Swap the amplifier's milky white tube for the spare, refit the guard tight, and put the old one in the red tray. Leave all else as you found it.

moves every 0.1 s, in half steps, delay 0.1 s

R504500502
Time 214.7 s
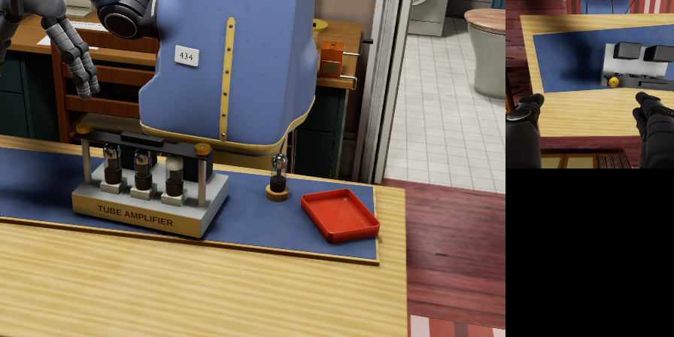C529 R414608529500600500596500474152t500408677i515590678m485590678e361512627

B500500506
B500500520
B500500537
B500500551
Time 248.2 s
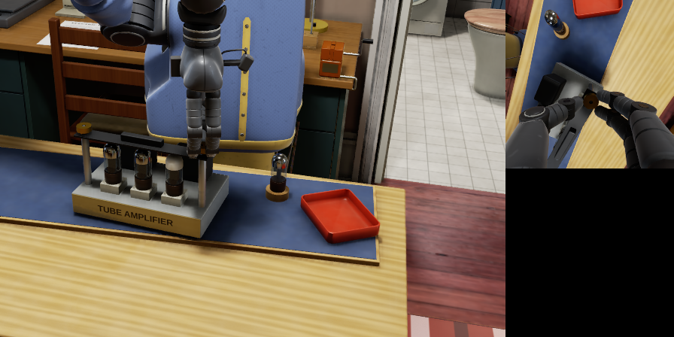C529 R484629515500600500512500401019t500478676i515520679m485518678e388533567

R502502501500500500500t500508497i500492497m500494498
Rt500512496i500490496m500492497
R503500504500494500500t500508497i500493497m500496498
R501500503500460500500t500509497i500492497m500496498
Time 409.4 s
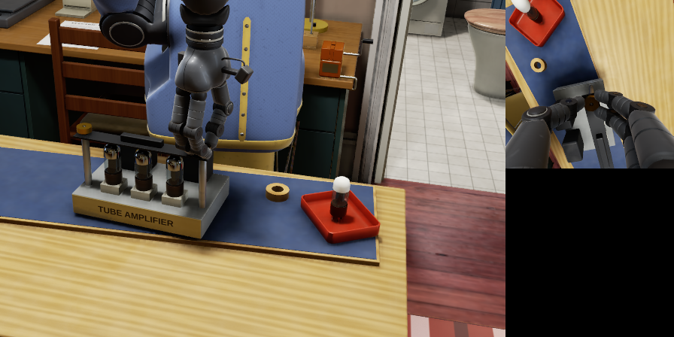C529 R486629514500600500431500427014t500481676i515517677m485518678e408506592

R504500502500604500500
R502500501500604500500
R502500501502604501500e479524474
R502500501502604501500
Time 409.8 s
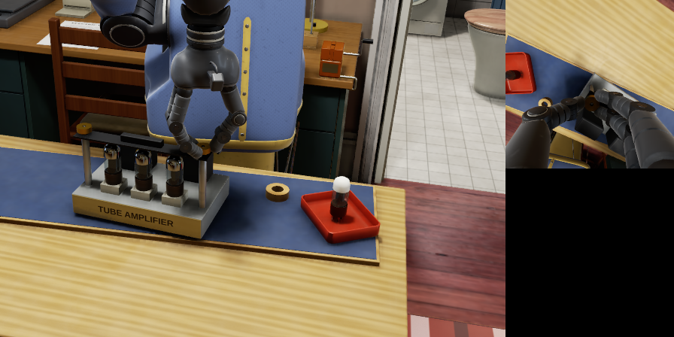C529 R486629514500600500400500506014t500482676i515517677m485518678e402512586

R502500501502604501500
R501500503500604500500e478524476
R501500503500602500500
R501498503502602501500
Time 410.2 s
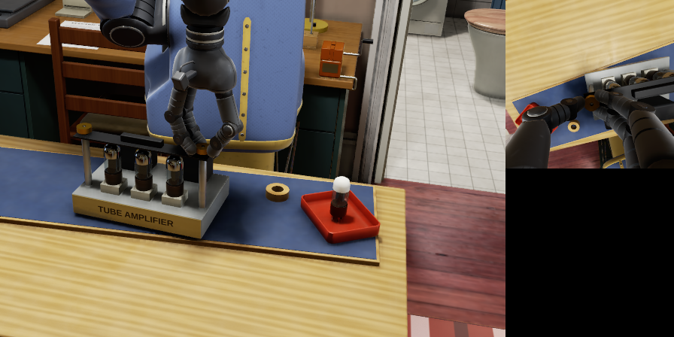C529 R485629513500600500432501574014t500481676i515517677m485518678e397517580

R501498503502600501500e484524479
R501500503500600500500
R500498504500598500500
R501498503502598501500e489520481
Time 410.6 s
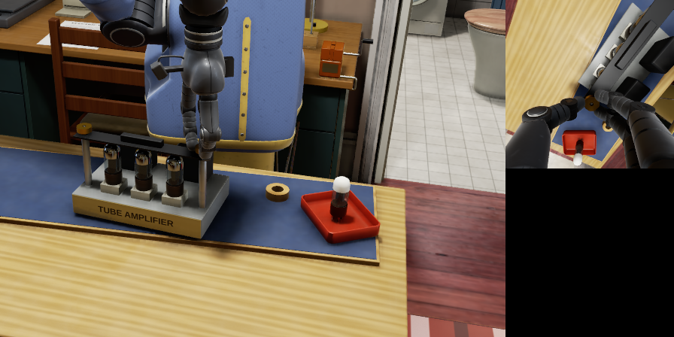C529 R485629513501600500491501600014t500481676i515517677m485518678e393523575

R503500504502598501500
R503498504502598501500
R503498504500598500500e491520487
R503500504500598500500
